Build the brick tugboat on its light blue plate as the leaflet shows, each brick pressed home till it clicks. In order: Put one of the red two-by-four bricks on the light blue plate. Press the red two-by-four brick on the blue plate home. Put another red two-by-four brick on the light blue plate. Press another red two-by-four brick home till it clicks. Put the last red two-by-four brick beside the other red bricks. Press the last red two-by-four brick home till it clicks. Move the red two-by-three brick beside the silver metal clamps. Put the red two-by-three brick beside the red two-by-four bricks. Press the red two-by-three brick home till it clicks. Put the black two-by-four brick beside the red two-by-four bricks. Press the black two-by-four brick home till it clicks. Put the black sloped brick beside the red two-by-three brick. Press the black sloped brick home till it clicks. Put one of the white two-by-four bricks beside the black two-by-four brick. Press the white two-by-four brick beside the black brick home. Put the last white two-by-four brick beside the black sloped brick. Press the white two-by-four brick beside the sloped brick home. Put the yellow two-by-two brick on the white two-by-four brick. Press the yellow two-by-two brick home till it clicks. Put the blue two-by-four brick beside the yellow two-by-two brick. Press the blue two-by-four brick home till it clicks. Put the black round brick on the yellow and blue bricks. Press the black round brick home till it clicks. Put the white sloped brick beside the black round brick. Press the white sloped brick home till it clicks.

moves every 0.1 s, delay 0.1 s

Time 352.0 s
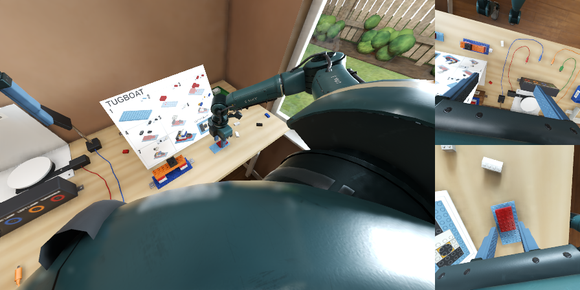C553 R501636354500600501561500420032e568548342 L411548289499600500421499439110e383504220 E463554

hold
hold
hold
R500503500
R500508500
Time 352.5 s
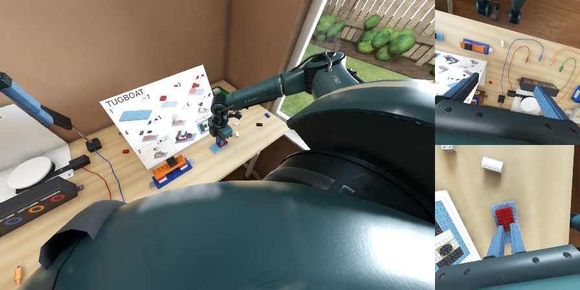C553 R501636354500600501561500420013e568548342 L411548289499600500421499439110e383504220 E463554

R500512500
R500515500502500499500
R501517499501500499500
R501518499497500501500
R501518499495500502500
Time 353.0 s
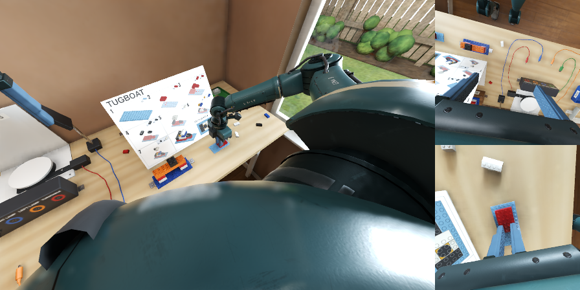C553 R501637355500600501560501420013e567549343 L411548289499600500420499439110e382504221 E463554

R501519499498500501500
R501519499501500499500
hold
hold
R501509499
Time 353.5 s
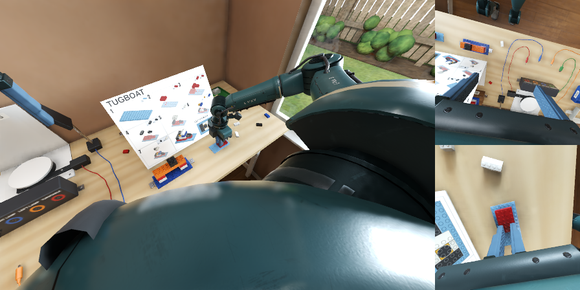C553 R501637355500600502560501420013e567549343 L411548289499600500421499439110e382504221 E463554

R501499499 L499502505499499500460
R500491499e503493500 L496507512498492498460
R499482500e504490500 L494513519496483496460
R496475503e502488501 L491520527494475493460
R493473506500500500517 L490525532494471492460
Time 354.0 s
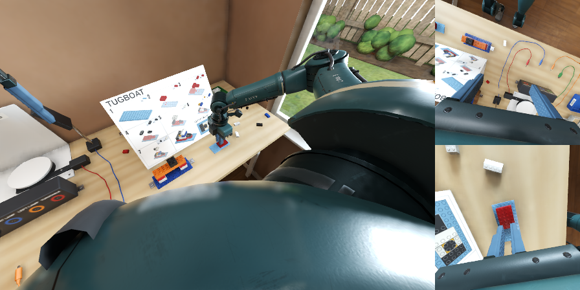C553 R501631354500600501560501420013e569546342 L408552296505600495435500424083e384506227 E463553

R491477509 L489528534494469491460
R490484509 L489529533495468490462
R493492506 L489529532497468490500
L490530531498469490500
L490531530499469490500
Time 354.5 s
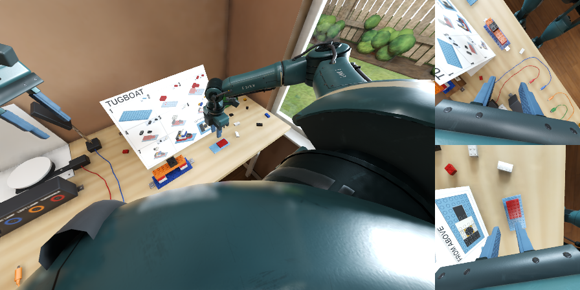C553 R497623357500600501560500420030e567543343 L403568312526596495486499401038e386516239 E463554

L490532530501469489500
L490533529502469490500
L491534528503469490500e498522503
L492534527504469490500e497520499
L491535525505468490500
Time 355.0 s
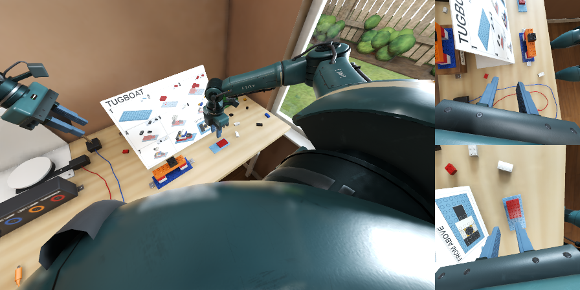C553 R497623357500600501560501420030e567543343 L398585327540590517541499409036e386529243 E463553

L491537524506468491500
L492538522507468492500
L493539520508469493500
L493540518509469493500
L494541517509468495500
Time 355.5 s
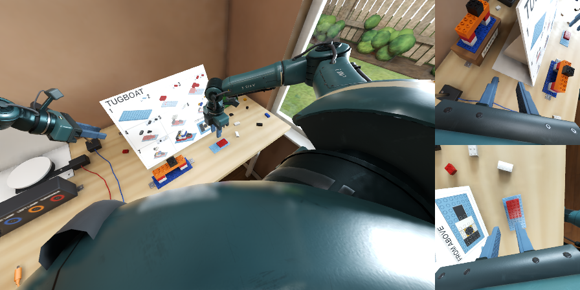C553 R497623357500600501560501420030e567543343 L394605338533580550583499445036e383541238 E463554

L495540514509469496500
L498531509508476497500
L499522505506484499500
L499517503504487500500
L501518503504488499500
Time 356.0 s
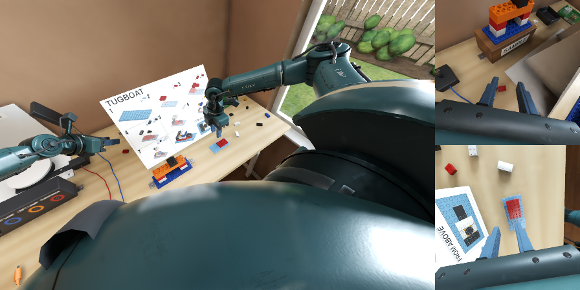C553 R497623357500600501560501420030e567543343 L393620343513572569598500481036e384542240 E463554

L501518502504488499500
L500514502503490499500e519476530
R500500500 L498508502503492499500e513489517
L496510499502493500500e506501508
L497511499501493501500e506502507
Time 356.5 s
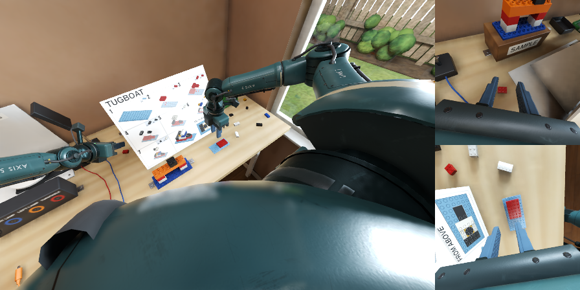C553 R497623357500600501560501420030e567543343 L393627344503567574600500497036e391536250 E463554

L498509500501493500500e506502507
L500509500502494500500e505505506
L500508500502494500500e503506503
L499509500501495500500
L500505500501497500500
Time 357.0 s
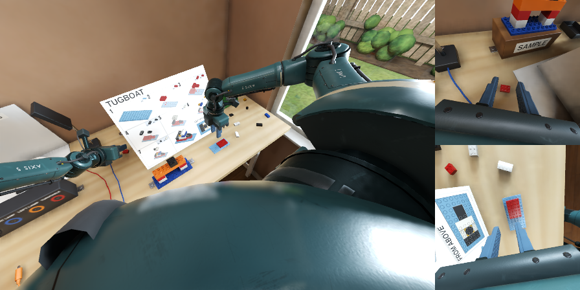C553 R497623357500600501560501420030e567543343 L393631344494565576600500508036e393539252 E463554

L500502500
hold
hold
L501506501500499500500
L501512502e501513499
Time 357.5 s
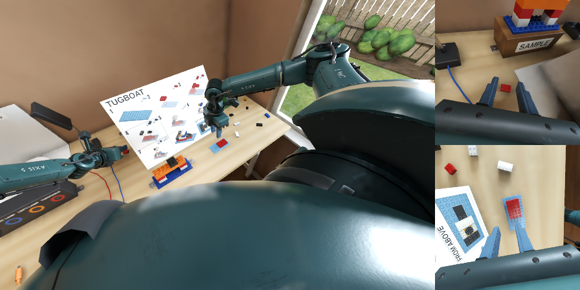C553 R497624357500600501560501420030e567543343 L392632344493564577600500509036e394540253 E463554

L501515503499499500500e501520500
L498514504
L500512504
L500509503
hold
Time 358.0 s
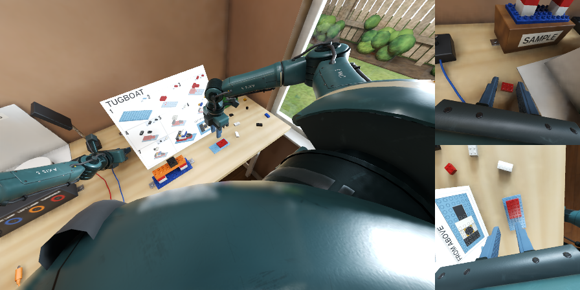C553 R497623357500600501560501420030e567543343 L393639345492565576600500510036e395548253 E463554

L499501500
hold
hold
L501499500
L501499500500500500464
Le499501499
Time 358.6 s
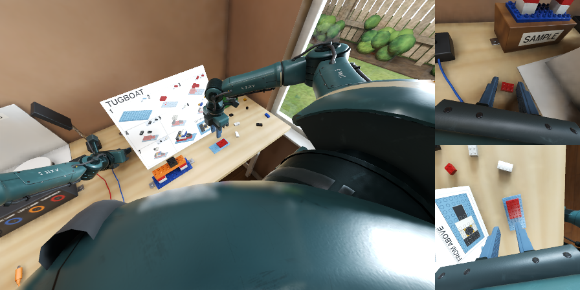C553 R497623357500600501560501420030e567543343 L393639346492565576600500510034e395548253 E463554

hold
L500500500
L500499500
L501495499
L501490497e496490498
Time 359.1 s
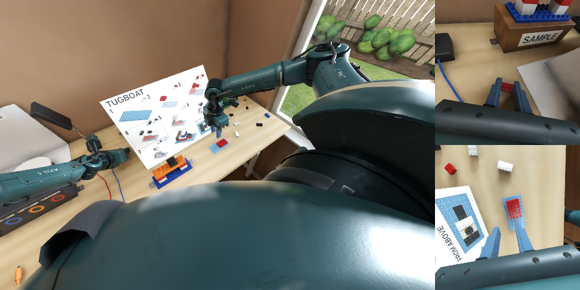C553 R497623357500600501560501420030e567543343 L393638345492565576600500510023e394547252 E463554

L501484494e492485494
L501482492e491484493
L500488495e494488494
Le498497498
L500500500
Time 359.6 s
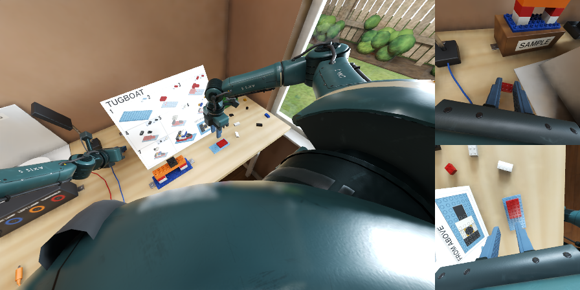C553 R497623357500600501560501420030e567543343 L393632343492565576600500510023e391541250 E463554

hold
L501499498
L506498490e494497493
L512496480e488496485
L519495469e483496477
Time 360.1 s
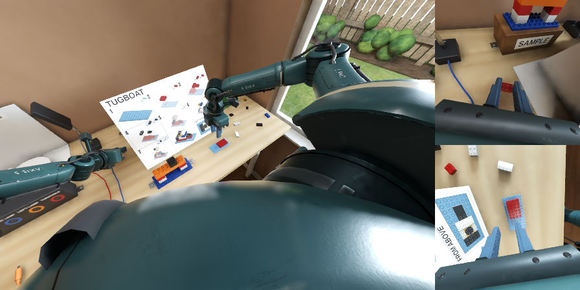C553 R497623357500600501560501420030e567543343 L396632339492565576599500510023e389540247 E463554

L523494462e479502468
L525494458500501500500e478508461
L525495456e480514458
L526497456e484519458
L526502456e488518463
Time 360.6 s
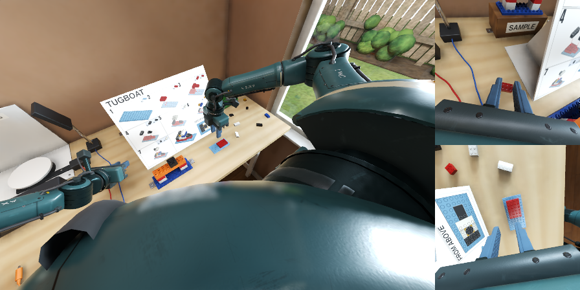C553 R497624357500600501560501420030e567543343 L408629317492565576600500510023e379545228 E463554

L525505458
L523510461
L517517471
L510522483
L504520493
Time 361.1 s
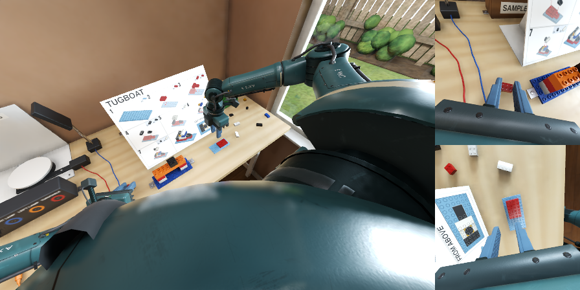C553 R497623357500600501560501420030e567543343 L418635300493565576600500510023e377554218 E463554

L501515499
L500508500
L500503500
hold
hold
L500500500500500500515
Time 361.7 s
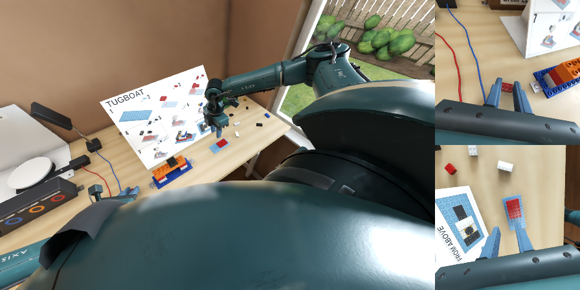C553 R497623357500600501560501420030e567543343 L418639299493565576600500509023e378557218 E463554

hold
hold
hold
hold
hold
R486500502499490500500 L500488500
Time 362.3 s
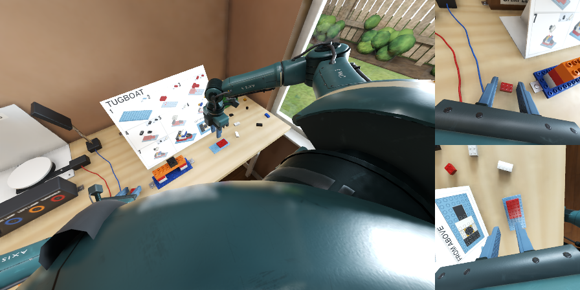C553 R497624357500600501560501420030e567543343 L418639299493565576600500509038e378557218 E463554

R472500502499480500500 L500476497498501500500e494485491
R460500497500472500500 L499468487490501499500e491469490
R456500489500468500500 L499468473481500498500e491461488
R454500483500466501500 L499472460476500498500e492461482
R454501480500466501500 L498479451474501497500e494470473
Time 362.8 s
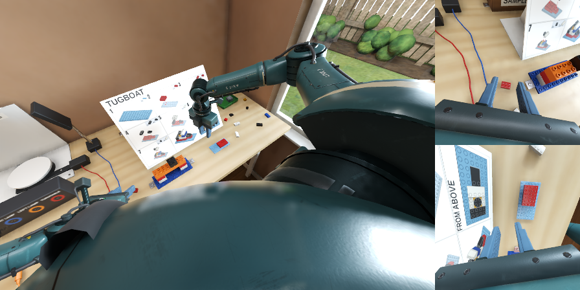C553 R480623355500600500588500452030e549545346 L418626292494577563600500510038e374542211 E463554

R455501477500466500500 L498487445473501497500e496480471
R457501475500466500500 L498492443473501497500e498487473
R458501473500466501500 L497496442472500497500e499491477
R459502472500466501500 L497500444473500497500
R459502472500466500500 L498506452477500497500
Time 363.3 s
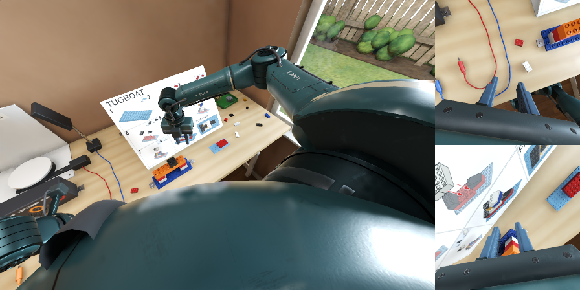C553 R458625342500600500599500512030e527547345 L416621264498598522600500509038e373535198 E463554

R459503471499466500500 L498509464482500498500
R460503469499465501500 L498507480488500499500e499505500
R461503468500465501500 L499503493e500504502
R462503468500465501500
R463503467500466500500
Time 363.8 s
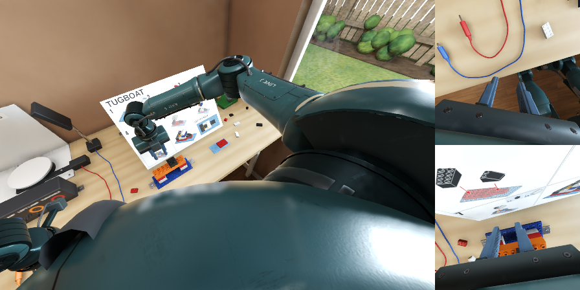C553 R437625326500600500573500568030e506550337 L415623251501600499600499509038e373535197 E463554

R465506465500466500500
R467507464500466501500
R471509462500466501500
R476511461500466501500
R488514464500470500500
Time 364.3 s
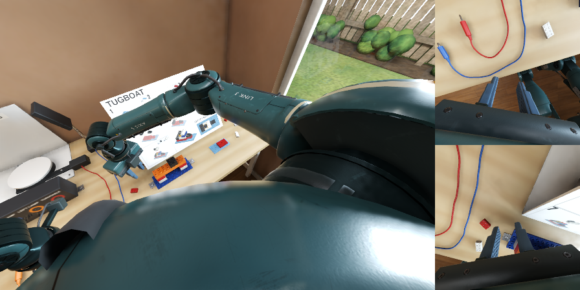C553 R420629307500600500520500598030e489554323 L415623251500600499600500509038e373535198 E463554

R499515472500475500500
R503509484500485500500
hold
hold
R500500500
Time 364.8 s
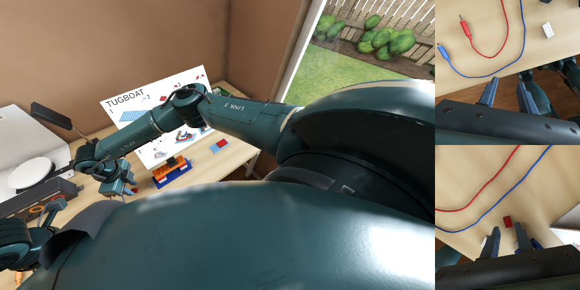C553 R419634297501600500491500600030e486556320 L415623252501600499600500509038e373535198 E463554

R500501500
R499507501
R497514502500499501500
R497518501
R499517500500499500500
R500511500
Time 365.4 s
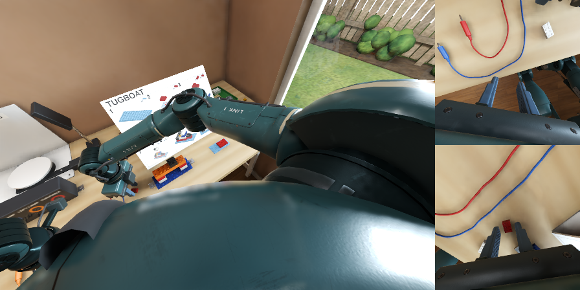C553 R418639298500600500490500600030e486559317 L415623252501600499600500509038e373535198 E463554

R500504501
hold
hold
R500499500
R500496500
R500495500
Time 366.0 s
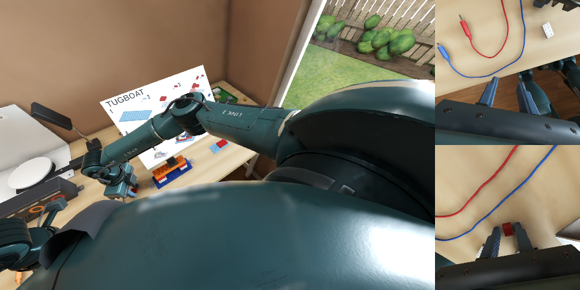C553 R418640298500600500490500599030e486559317 L415623251501600499600500509038e373535198 E463554

hold
hold
R500500501500500500470
hold
hold
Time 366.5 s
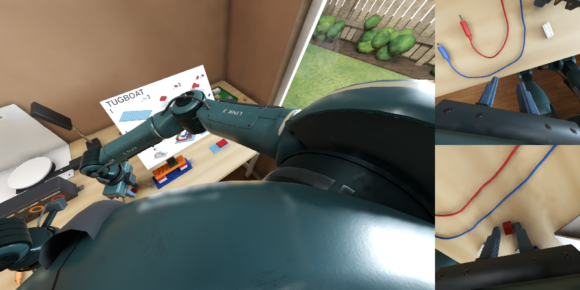C553 R418639298500600500490500599023e486559318 L415623252501600499600500509038e373535198 E463554

hold
hold
hold
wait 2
R497491504500504500500
R495481510501509501500
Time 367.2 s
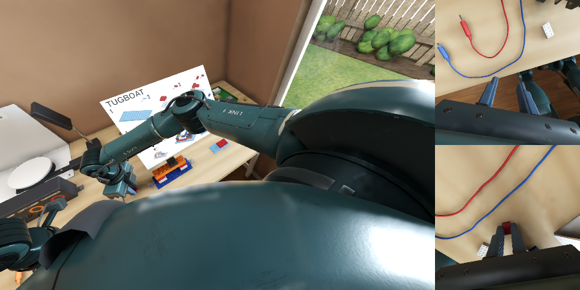C553 R418638298500600500491500600015e486558318 L415623252501600499600500509038e373535198 E463554

R499477521501517501500
R509480530502526502500
R519485535502531502500
R527488534503533501500
R532492532503534500500
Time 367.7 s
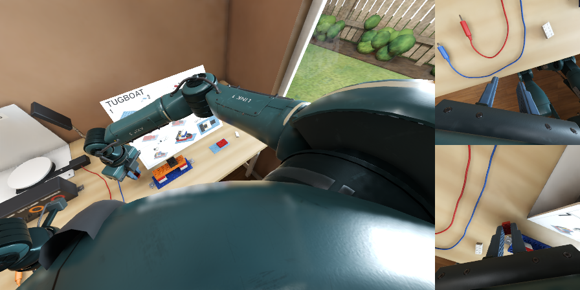C553 R424629313498600504536497593015e494552329 L415623251501600499600500509038e373535198 E463554

R534493531503534500500
R536495530503535500500
R537496529504535500500
R538498528504534499500e529493516
R539499527503534499500e531492515
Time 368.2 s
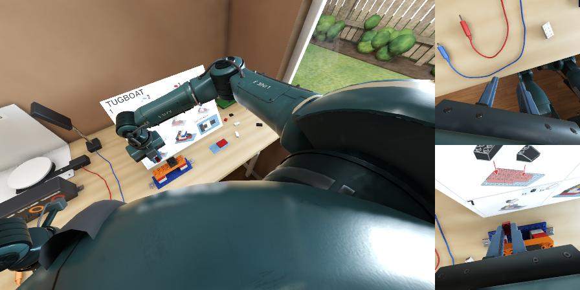C553 R442626328502599511583493555015e511548340 L415623252501600500600499509038e373535198 E463554

R539499526503534499500
R540500525503534498500
R540501524503534497500
R541502523502534497500
R541502521502534497500
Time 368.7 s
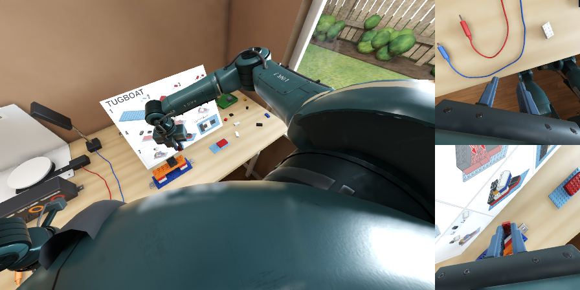C553 R463626341511599511599489496015e527546345 L415623252501600500600499509038e373535197 E463554

R542503520502534497500
R543505518502534497500
R543507516502534497500
R543509513501534496500
R542511508500532496500e528501499
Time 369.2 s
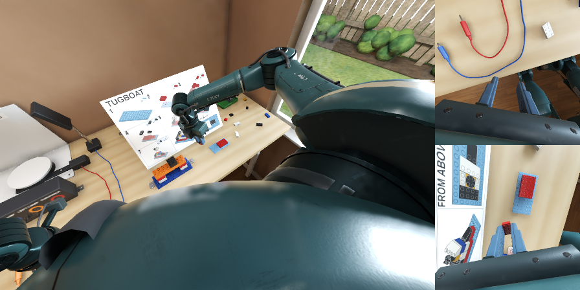C553 R485629350521598504578485439015e543548346 L415623252501600500600500509038e373535197 E463554

R535513502500526497500
R526513498500518498500
R514509497500509499500
hold
hold
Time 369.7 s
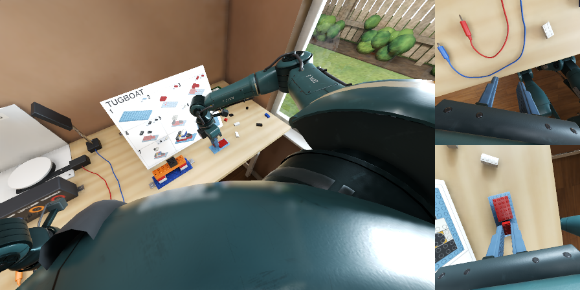C553 R497634350524597497557483420015e551549346 L415623251501600499600500509038e373535198 E463554

R499500500500500500500
hold
R500501500
R501504500
R501507500
R500510500
R500509500
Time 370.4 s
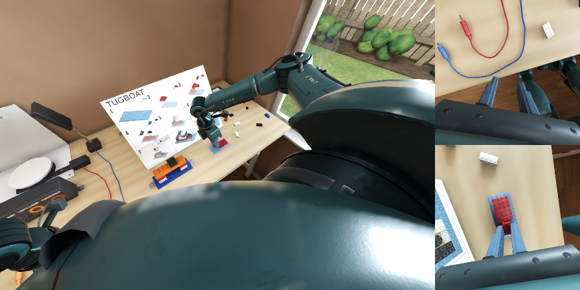C553 R497636350524597497557483420015e551550345 L415623252501600499600500509038e373535198 E463554

R500507500
R500504500
hold
hold
R500502500501500503500
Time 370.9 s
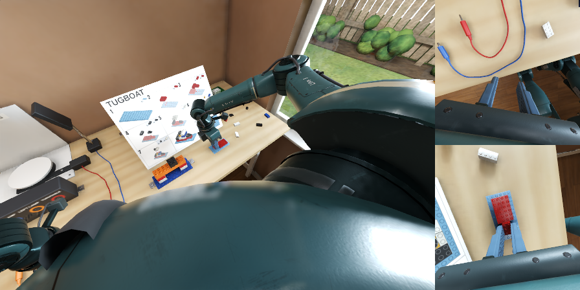C553 R497638351524597497557483420015e550551346 L415624252500600500600500509038e373535198 E463554

R500500500501499505500
R501500500501499504500
R501500499500500502500
R502500499
R502500500500500501500
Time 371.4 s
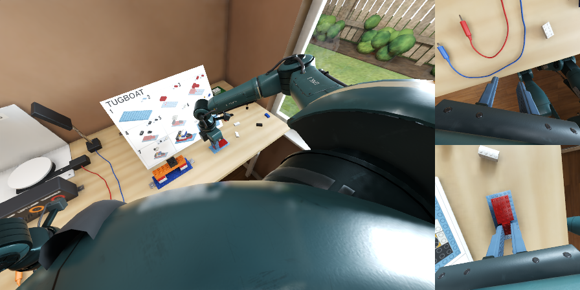C553 R497638350519598498559487420015e554551345 L415623252501600499600500509038e373535198 E463554

R502500500500500502500
R502500500500500502500
R501501500500500502500
R500503500
R500505500501500505500
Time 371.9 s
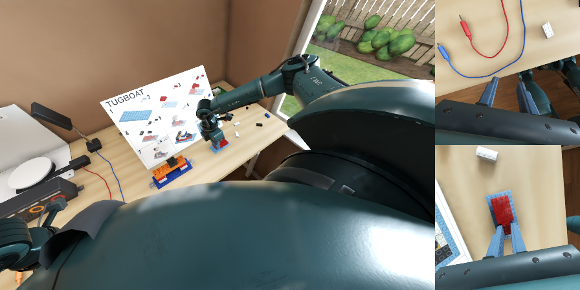C553 R498638350516599498559489420015e556550345 L415623252501600500600500509038e373535198 E463554

R501506500501499509500
R502507500501499511500
R503507500501499510500
R502507499501500506500
hold
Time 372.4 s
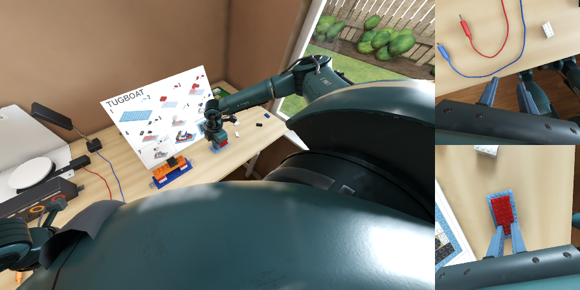C553 R498639351500600501561500421015e564550343 L415624252501600500600500509038e373535198 E463554

hold
R501503500500500500510
R500501500
R499498501
hold
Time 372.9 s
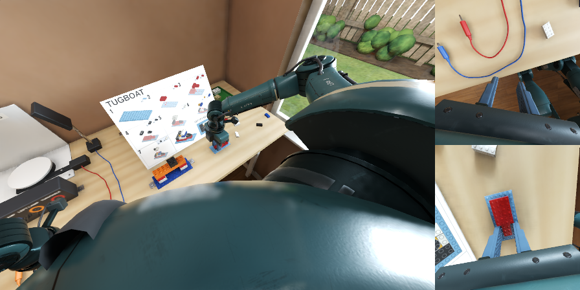C553 R498639350500600501561501420025e565550342 L415623251501600499600500509038e373535198 E463554

R500494500
R500491500499501500500
R500492501
R501497501
hold
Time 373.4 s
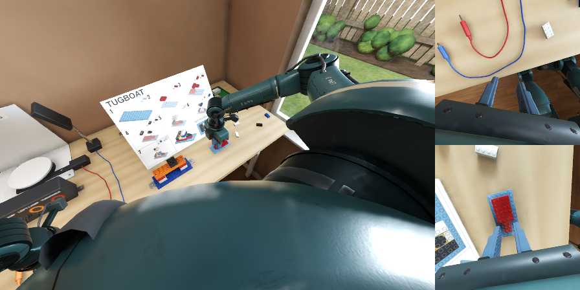C553 R498636350500600500560500420025e566549342 L415623252501600500600500509038e373535198 E463554

hold
R500500500500500500475
hold
hold
hold
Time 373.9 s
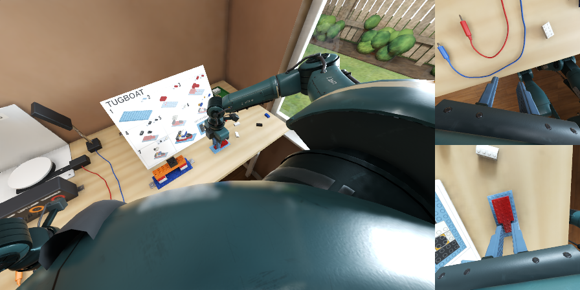C553 R498636351500600500560500420008e566549342 L415623252501600499600500509038e373535198 E463554

hold
hold
R500501500
R500506500
R500511500
